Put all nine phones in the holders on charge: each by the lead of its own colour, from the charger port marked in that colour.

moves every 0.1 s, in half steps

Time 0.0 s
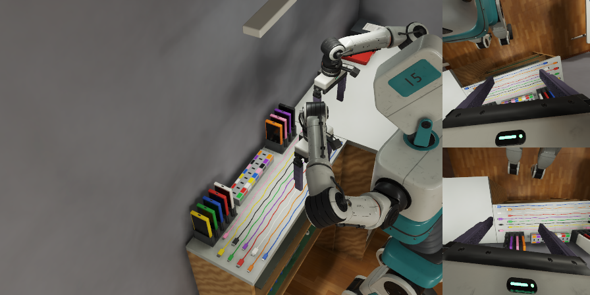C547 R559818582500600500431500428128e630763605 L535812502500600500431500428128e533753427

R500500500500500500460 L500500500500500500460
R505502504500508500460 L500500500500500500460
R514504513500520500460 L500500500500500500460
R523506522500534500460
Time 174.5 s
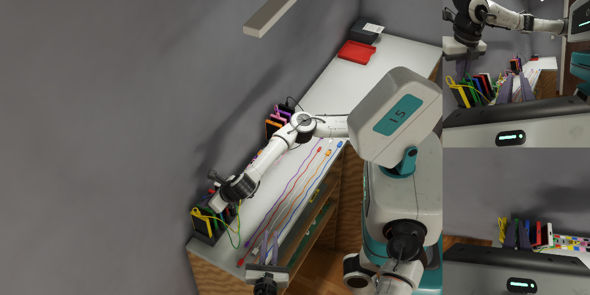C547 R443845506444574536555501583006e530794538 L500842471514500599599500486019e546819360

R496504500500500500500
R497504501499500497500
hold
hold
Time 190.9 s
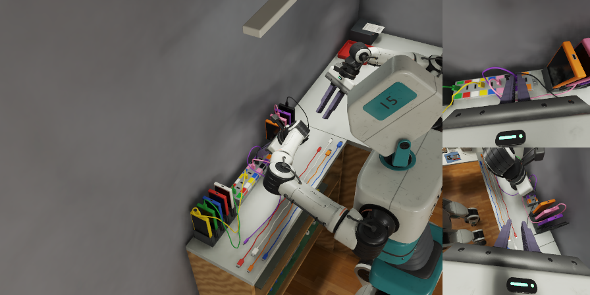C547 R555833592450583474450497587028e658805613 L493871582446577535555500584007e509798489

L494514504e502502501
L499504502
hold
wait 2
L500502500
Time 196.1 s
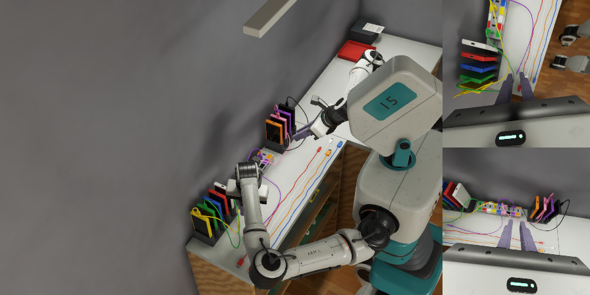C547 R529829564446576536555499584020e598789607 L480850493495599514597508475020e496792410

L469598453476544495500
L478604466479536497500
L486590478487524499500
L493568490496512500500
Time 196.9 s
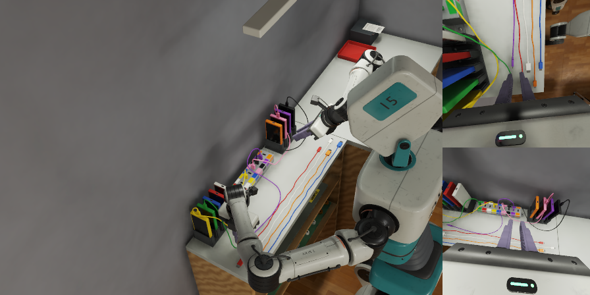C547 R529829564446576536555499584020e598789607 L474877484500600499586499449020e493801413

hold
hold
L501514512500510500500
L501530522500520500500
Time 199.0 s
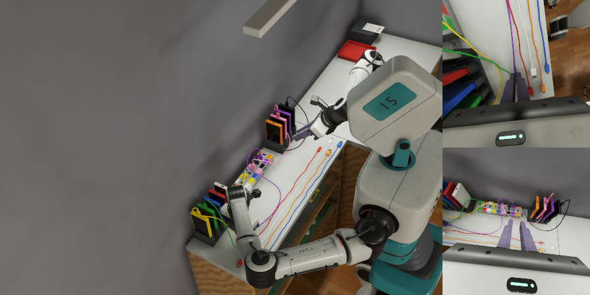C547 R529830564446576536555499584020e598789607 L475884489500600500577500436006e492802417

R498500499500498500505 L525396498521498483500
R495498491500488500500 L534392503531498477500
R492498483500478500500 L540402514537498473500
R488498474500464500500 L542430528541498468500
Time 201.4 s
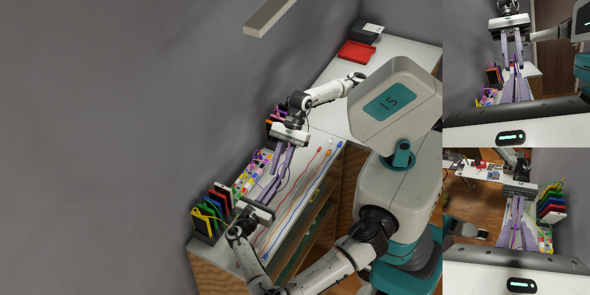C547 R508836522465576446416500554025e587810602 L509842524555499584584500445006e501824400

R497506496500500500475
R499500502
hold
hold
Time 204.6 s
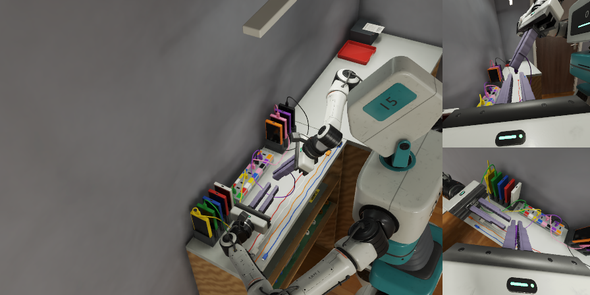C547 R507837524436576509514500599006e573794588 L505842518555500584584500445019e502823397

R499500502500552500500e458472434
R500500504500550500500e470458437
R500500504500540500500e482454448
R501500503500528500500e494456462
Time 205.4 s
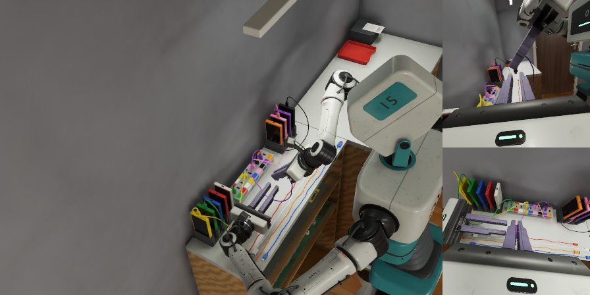C547 R506837525446577535555500584006e566782572 L505842518555500584584500445019e502822397

hold
hold
hold
R516496527 L493498490491496505500
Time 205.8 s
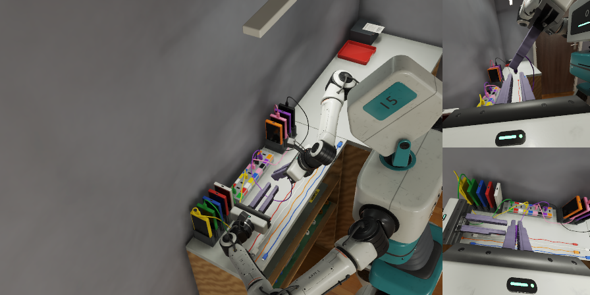C547 R507837525446576535555500584006e566782572 L505842517555500584584500445019e502822397

R532492559 L486494478481490507500
R548488586 L482490467471486511500
R557488601 L477488459463484514500
R559486609 L472486452457482516500
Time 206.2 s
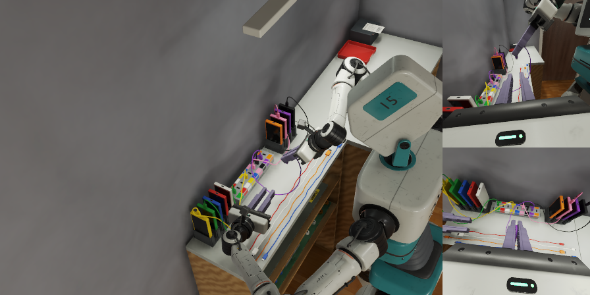C547 R518834544445576535554501584006e578782589 L500840509544525586589496456019e507814388

R560486612e601504591 L471486449455480516500
R560486612e611508583 L471486449455478516500
R561486610e622516574 L471486449455478516500
R559486609e630522563 L468486450455478516500
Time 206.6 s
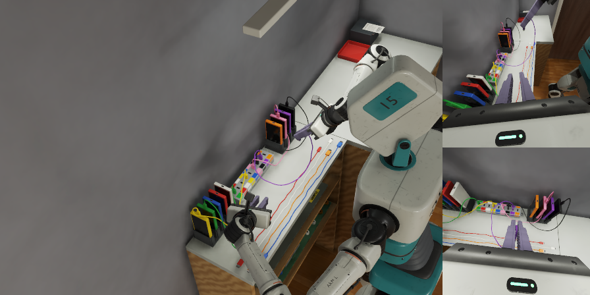C547 R531831568446576535554500584006e602785608 L494836498525558578596496472019e514807381

R557486610 L468488450456480515500
R548488615 L471488453458480514500
R531490618 L475490460463482514500
R499496616 L481492469473488510500
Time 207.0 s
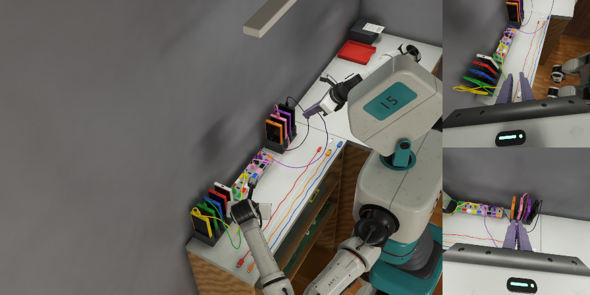C547 R540828593446577535554501584006e631792616 L488834489507579560599501487019e512804383

R470502607 L488494479482492505500
R463504584 L492498489490496502500
R471504557
R483502527
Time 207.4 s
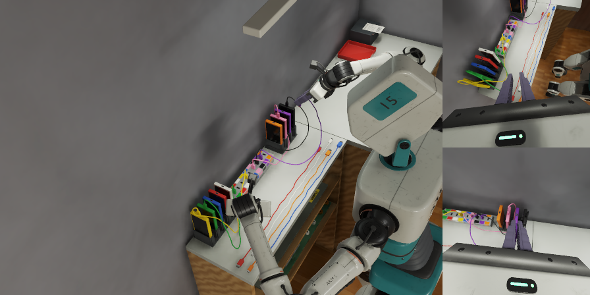C547 R533829609446577535555500584006e636797616 L486833487504583555599502489019e510803384

hold
R498498499
hold
hold
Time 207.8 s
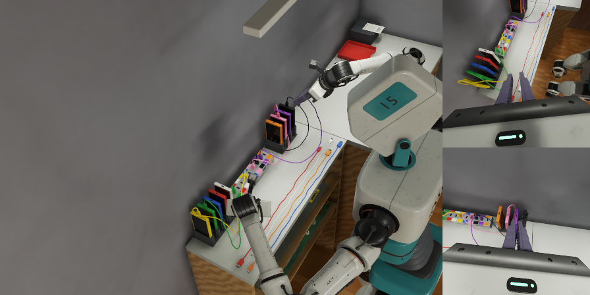C547 R533829609446576535555500584006e635797616 L486833487505583556599502489019e510803384

hold
hold
hold
hold
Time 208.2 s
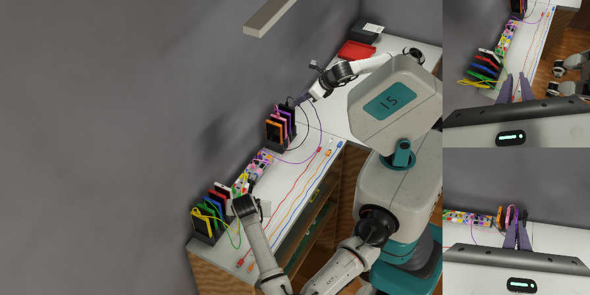C547 R533829609446576535555500584006e635797616 L486833487505583556599502489019e510803384

hold
hold
hold
R475506515496500494500e477486498
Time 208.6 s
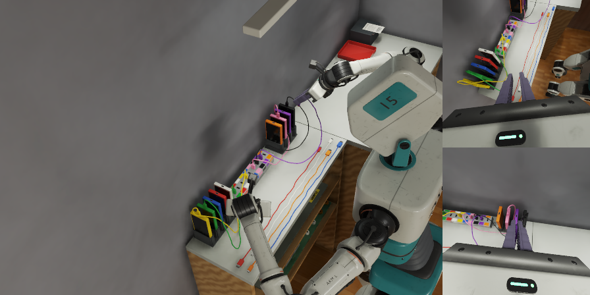C547 R532829610446577535555500584006e635797616 L486833487505583556599502489019e510803384

R451512530492500488500e448488498
R444526536492500488500e444498498
R452540533495500491500
R465548528497500496500
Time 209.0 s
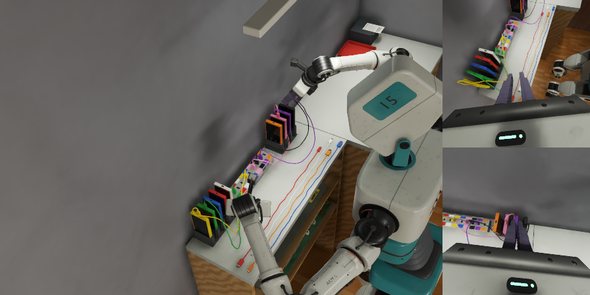C547 R521836617453583531555500584006e625795616 L486833487505583556599502489019e510803384

R475548519
R483540512
R487528509
R493514506
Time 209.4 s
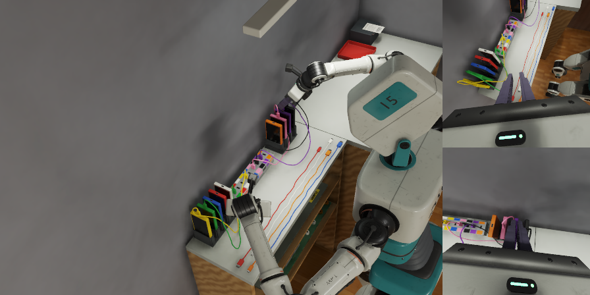C547 R518844620453583530555500584006e622799616 L486833487505583556599502489019e510803384

hold
R500500500
hold
hold
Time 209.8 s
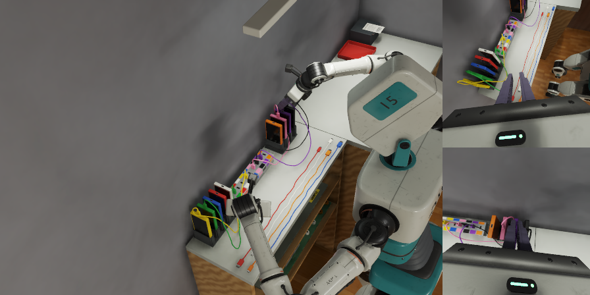C547 R518844620453583530555500584006e622799616 L486833487505583556599502489019e510803384

hold
hold
hold
R500502500
R500506500
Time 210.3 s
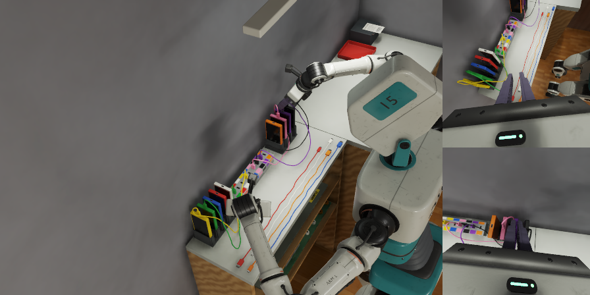C547 R518844620453583530555500584006e622799616 L486833487505583556599502489019e510803384

R502510501
R503512499
R503514499
R503518499
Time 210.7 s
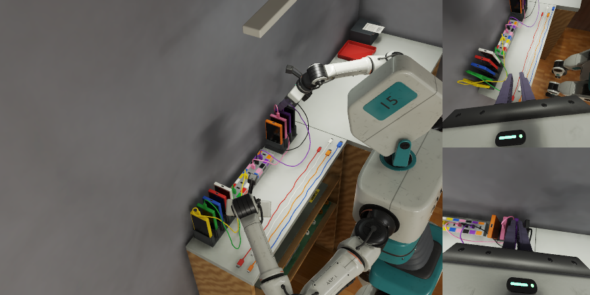C547 R518845620452582531555500584006e622800616 L486833487505583556599502489019e510803384

R504522497
R505524498
R505528498
R505530498
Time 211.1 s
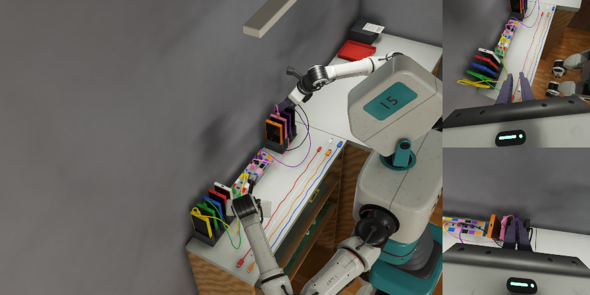C547 R518846620451581532555500584006e623801616 L486833487505583556599502489019e510803384

R506530496
R508534497
R508540497
R509544495
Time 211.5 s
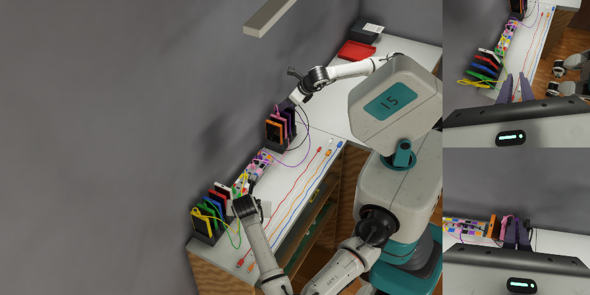C547 R518846620450581532555501584006e624801616 L486833487505583556599502489019e510803384

R509548495
R498504504498500499500
hold
hold
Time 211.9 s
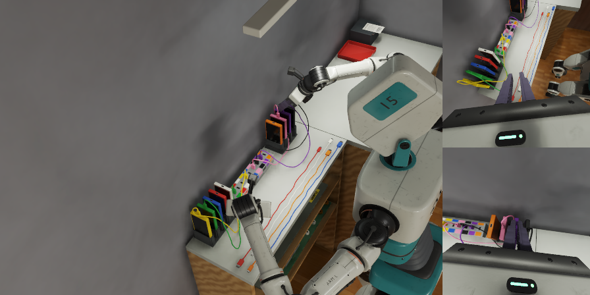C547 R517846620450580531554501584006e624801616 L486833487505583556599502489019e510803384

hold
hold
hold
hold
R500504500501500498510
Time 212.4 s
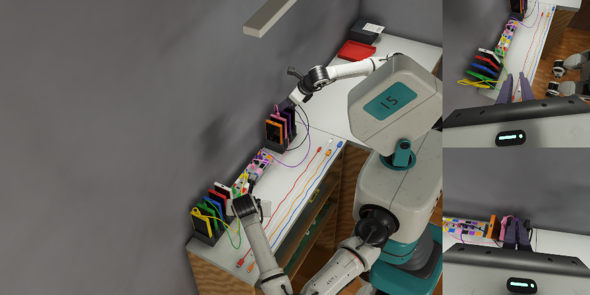C547 R518846620450581532555501584006e624801616 L486833487505583556599502489019e510803384

R500504500500500500509
R499502502500500500500
hold
hold
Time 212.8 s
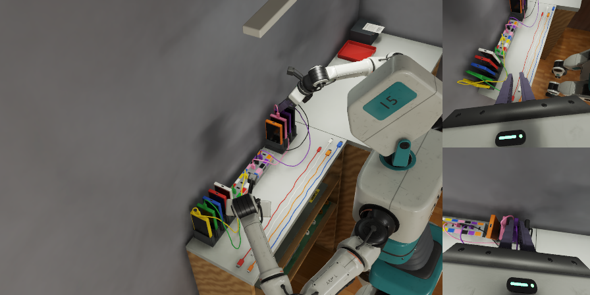C547 R518846620450581532555501584015e624801616 L486833487505583556599502489019e510803384

hold
R507488494 L494506493497504501505
R523464484 L481516478489510504500
R538438471500500500505 L466528460481518507500
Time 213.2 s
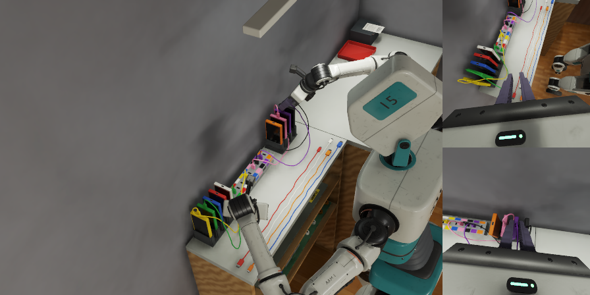C547 R521841618450581532555501584015e625800616 L483835484506586551599503484019e510803385

R551420453 L449538443471526511500
R546428429502500501500 L442550435465532513500
R529458401e483468494 L444562436463536514500
R512488380503500504500e456470491 L452576447463536514500
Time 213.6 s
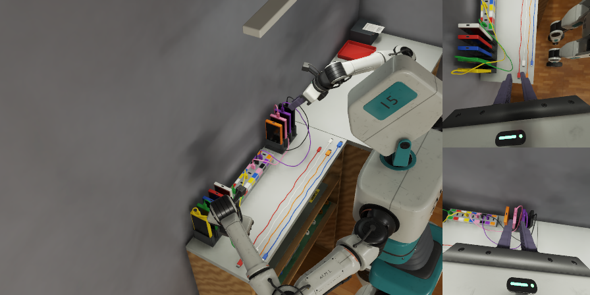C547 R529828600449579533555500584020e627794616 L472847471507596527591505459024e505803390

R504502372e434472485 L469592463462536515500
R502506373503500504500e418472477 L483602479465534514500
R500506377e407468468 L492602489471528511500
R500504390502500501500 L494590493479518508500
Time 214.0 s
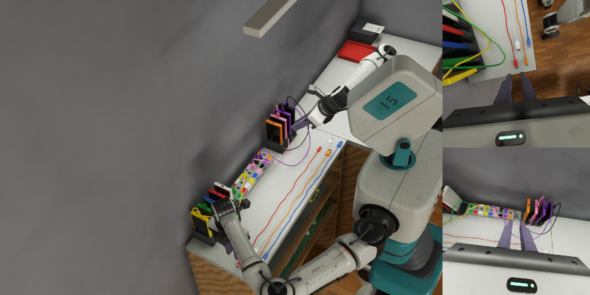C547 R529830573447577535555500584020e610788611 L468869466502600502579499439024e500806397

R501504417502500501500 L497570496
R502504448 L501544498
R501502478
R500500496
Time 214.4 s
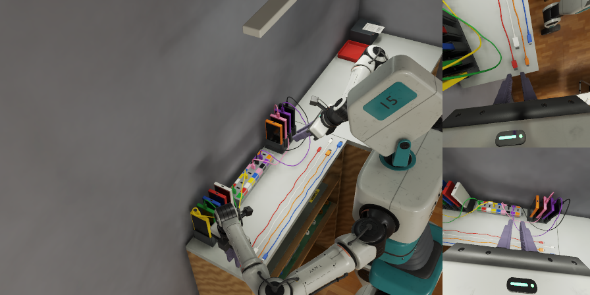C547 R529830564447577536555499584020e599784606 L468876466501600499578499437024e500809398

L499500502
L499500502500502500500
L500500500
L500500500500500500500
hold
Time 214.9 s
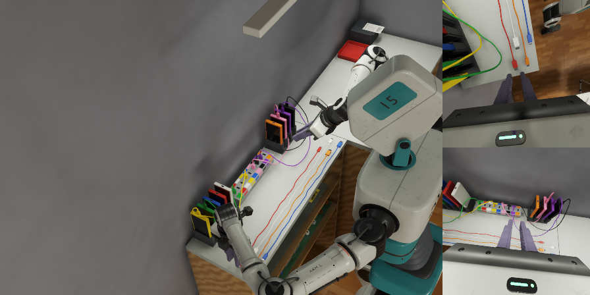C547 R529830564447577536555499584020e599784606 L468876466501600499577499437024e500809399

hold
L506518505500492500500
L511536510500484500500
L510542511500484500500
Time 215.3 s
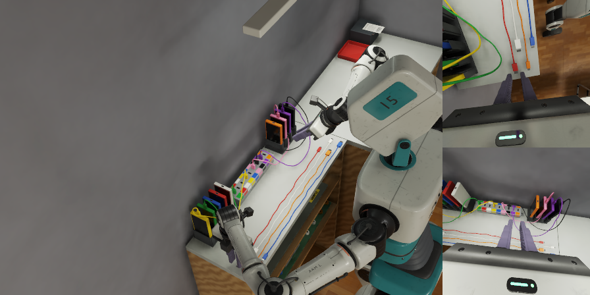C547 R529830564447577535555499584020e599784606 L469880467501600499581499441024e499810399

L505538509502488501500
L503532504
L502526501
L500516500e500498500
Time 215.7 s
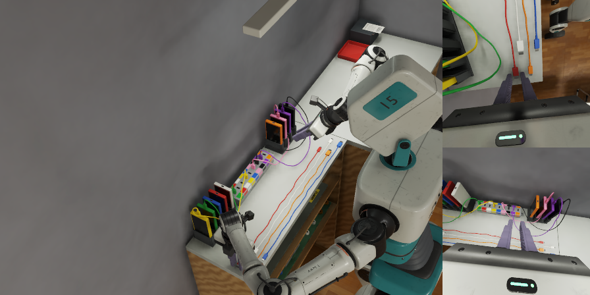C547 R529830564447577536555499584020e599784606 L470888468501600500584500446024e499812399

hold
hold
hold
L500500500500500500476
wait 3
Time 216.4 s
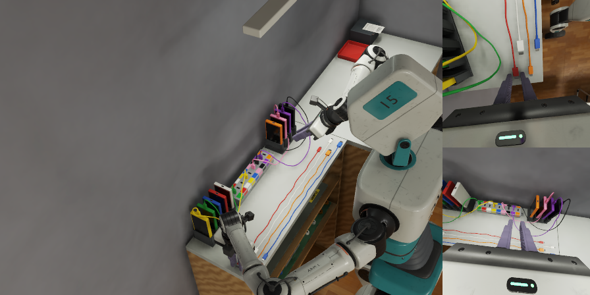C547 R529830564447577536555499584020e599784606 L470888468500600500584500446024e499812400

hold
hold
hold
hold
L500470500
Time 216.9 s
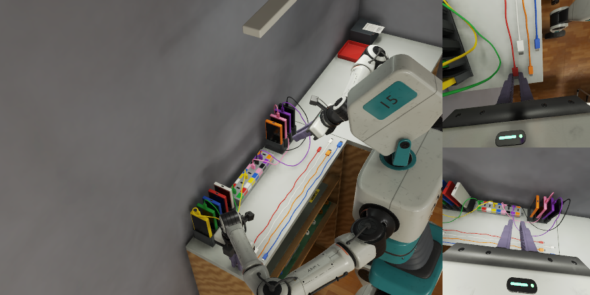C547 R529830564447577536555499584020e599784606 L470888468501600500584500446015e499812400

L502438501503500499500
L503410504512500492500
L507396510521500483500
L514394522532500479500
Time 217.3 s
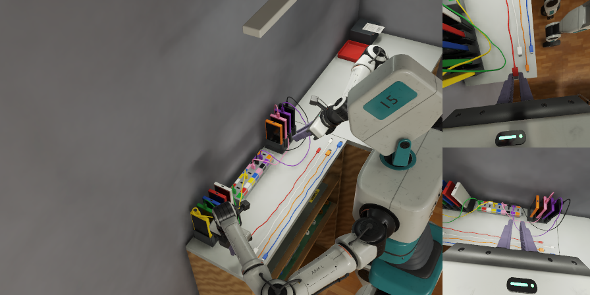C547 R529830564447577536555499584020e599784606 L471867470508599512584500446015e501808396

L523404535538500476500
L535430552542500471500
L546456568545502470500
L551474575547500471500
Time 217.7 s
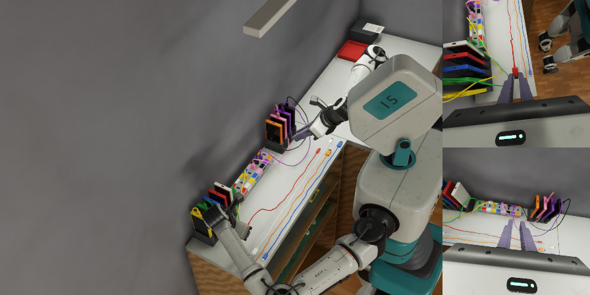C547 R529830564447577535555499584020e599784606 L479854482528587541584499445015e503807393

L553478575547500471500
L553478575547500469500e507512490
R498500495499500502505 L552478577547500469500
R492496474 L552478577547500471500
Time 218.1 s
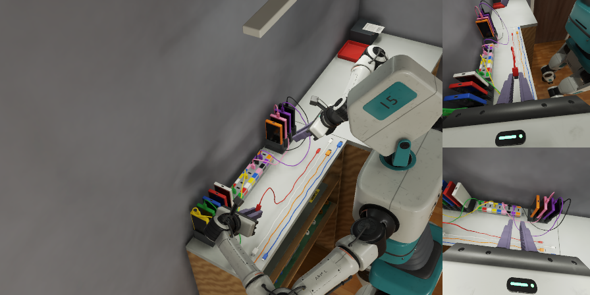C547 R529830563446577535555500584020e599784606 L491849499545559567583500445015e504810392

R484494449 L553480575547500471500
R475492420e433458440 L552480573545500470500
R469492402e428442418 L552478573545500470500
R468492394e428448407 L549478569543498474500
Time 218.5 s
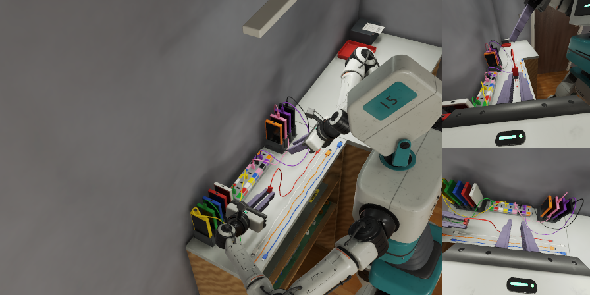C547 R524828548446577536555500584025e586776594 L501845513553528580583500444015e503818395

R468492393e440448401 L542482561538498476500
R468490394e449456401 L531486547529500480500
R467494401 L521492530519500487500
R463516437 L511496514
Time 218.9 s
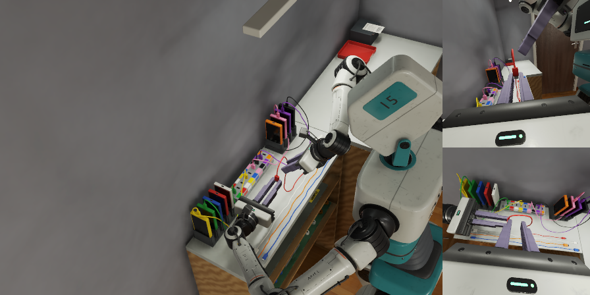C547 R515827523447577536555499583025e573768573 L509842523555500584584499445015e502827400

R461534475 L505498504503500499500
R464538501
R471534511
R479528512
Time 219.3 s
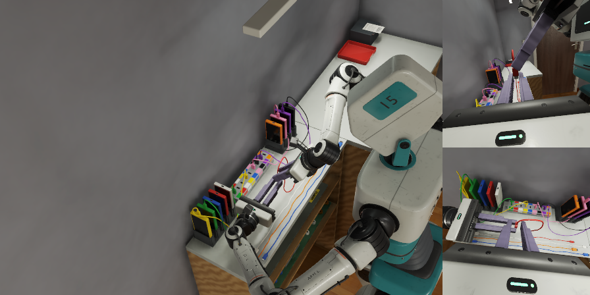C547 R509834523447577536555500583025e569772569 L509842524555500583583500445015e502827400

R483524512 L500500500
R489514508
R496506503500500500475
hold
hold
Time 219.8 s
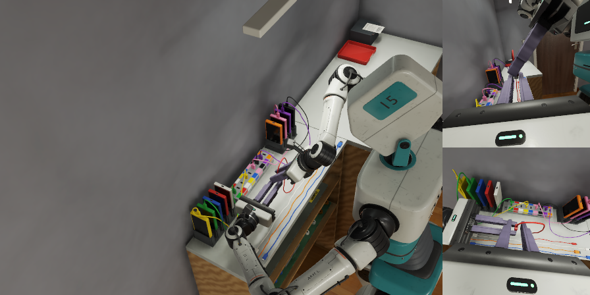C547 R506838524446577535555500584025e568774570 L509842524555500583583500445015e502827400

hold
hold
hold
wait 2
L500500500500500500513
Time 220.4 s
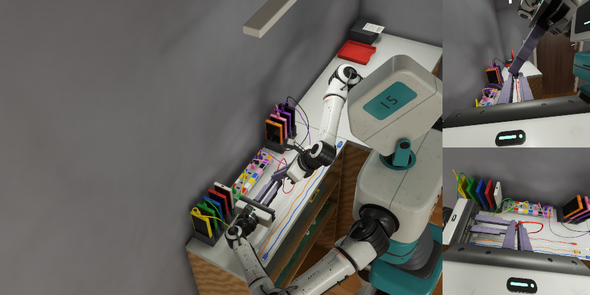C547 R507838524446577535555500584007e568774570 L509842524555500583583500445015e502827400

hold
hold
hold
hold
hold
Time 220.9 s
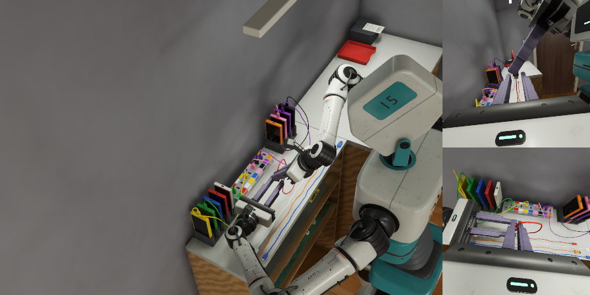C547 R506838524446577535555500584007e568774570 L509842524555500583583500445028e502827400

L491500487
L474500461
R491508505 L462498440492496503500
R472520513 L459492432479490508500
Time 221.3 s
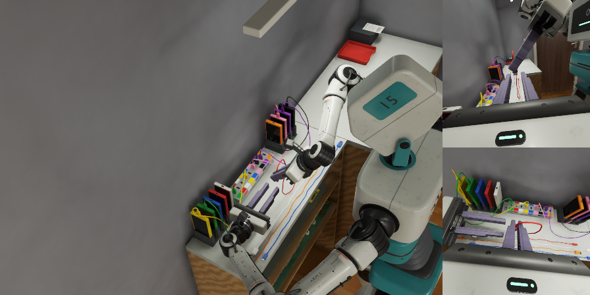C547 R505839525446577535555500584007e568775570 L503841514553505585585499447028e504825396

R453536525 L463488437465484513500
R442554535 L466486445455478516500
R436560538 L470484451451478519500
R438560539 L472484452451478519500
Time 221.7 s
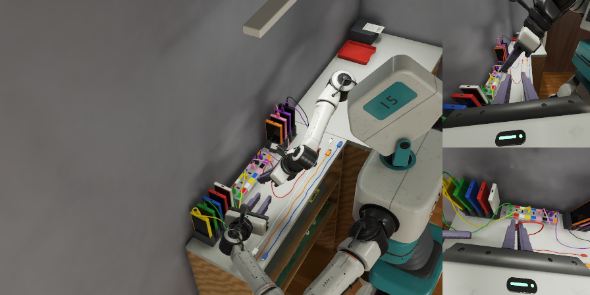C547 R492850533447577536555500583007e566782572 L496838502537539584592496462028e511812384

R446552535 L472486452450476518500
R460538525 L472486452450476518500
R476522513 L472486452452476517500
R491510505 L473488454453478516500
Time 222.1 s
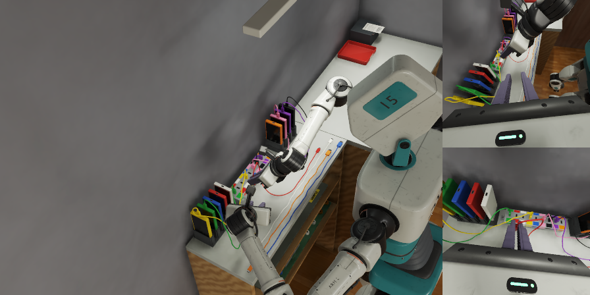C547 R485857537447577535555500584007e564788573 L490835493517568571598498478028e514807381

R499502502 L476488462461480513500
L481492474473486510500
L490496484484492506500
hold
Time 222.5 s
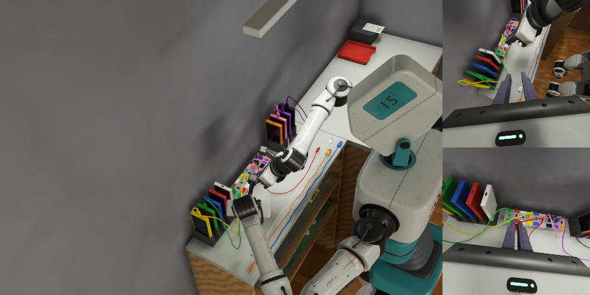C547 R485857537446577535555500584007e564789573 L486833487504583556599502489028e510805384

hold
hold
hold
hold
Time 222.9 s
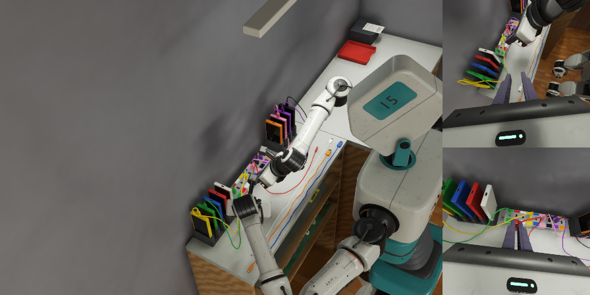C547 R485857537446577535555500584007e564788573 L486833487504583556599502489028e510805385

hold
hold
hold
hold
hold
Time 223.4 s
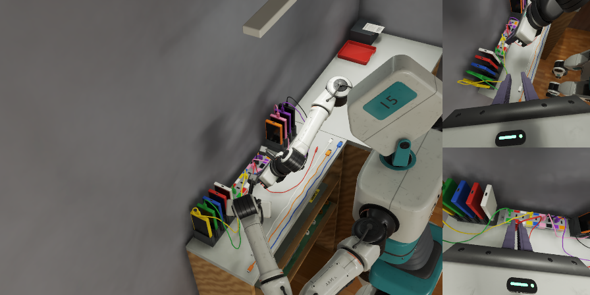C547 R485857537446577535555500584007e564788573 L486833487504583556599502489028e510805385

R478504514
R456508528
R445518534
R445526534
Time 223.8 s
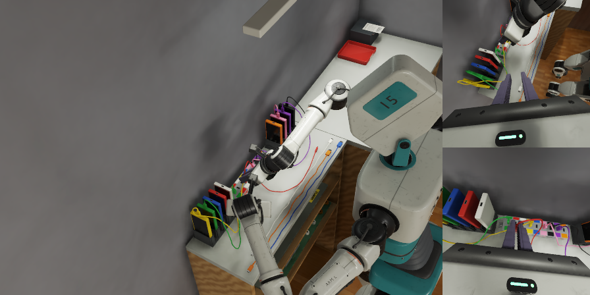C547 R476860543447577535555500583007e563791572 L486833487504583556599502489028e510805385

R458538529
R472546522e494526495
R480544515e495524496
R487534509e495520496
